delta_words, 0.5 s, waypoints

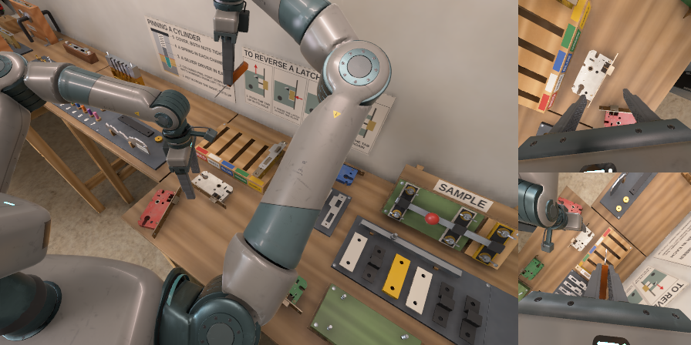R -83 374 621, -10 99 0, 5 1 100, 15. L -203 623 464, 0 100 -3, 1 -3 -100, 88. Base. Camera 1537, -1 78 63, 100 1 0

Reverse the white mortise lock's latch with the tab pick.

R right 0 tipaway 0 close 14 L right 55 up 5 away 22 tipnear 1 cw 37 B500500500
